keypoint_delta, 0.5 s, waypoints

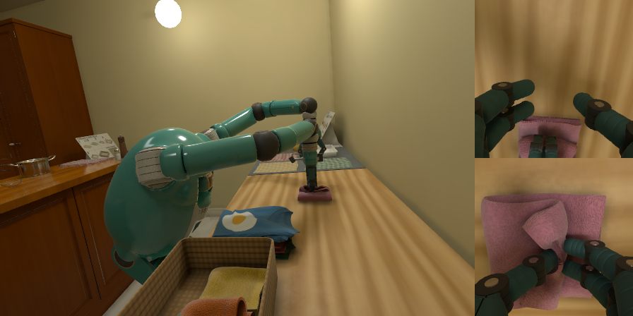R 259 338 980, -2 100 -5, 24 5 97, 3, tips 0 -5 145, 12 17 146, -12 14 146. L 305 256 1125, -1 100 0, 97 1 -23, 36, tips 0 27 145, 12 -26 147, -12 -26 147. Base. Camera 1156, -2 18 98, 99 12 0

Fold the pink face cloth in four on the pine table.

R501500507494499473507502525t500477500i500511500m500513500 L500500500505500499496500501t500500500i500500500m500500500 B500500500
